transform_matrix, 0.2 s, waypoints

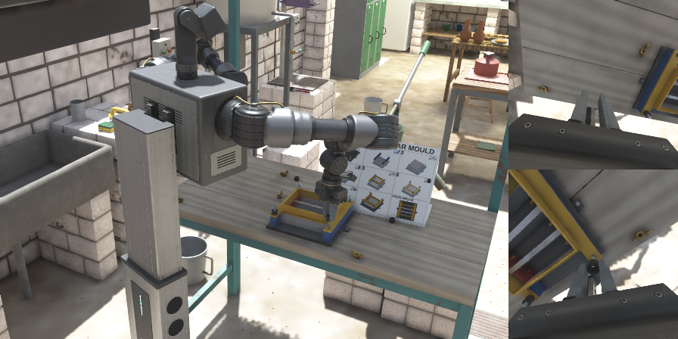R 443 -262 972, 0 0 -100, -8 -100 0, 21. L 399 199 1073, 0 0 -100, 31 -95 0, 20. Base. Camera -876 -1258 1933, 62 65 -43, 73 -69 1
right matrix: 0.997 -0.077 0.002 0.443 -0.077 -0.997 -0.001 -0.262 0.002 0.001 -1.000 0.972; gripper: 0.021
left matrix: 0.951 0.310 0.001 0.399 0.310 -0.951 0.001 0.199 0.001 -0.001 -1.000 1.073; gripper: 0.020
base: 0.000 0.000 0.000

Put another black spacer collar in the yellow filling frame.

right matrix: 0.997 -0.077 0.004 0.444 -0.077 -0.997 -0.001 -0.262 0.004 0.001 -1.000 0.966; gripper: 0.000
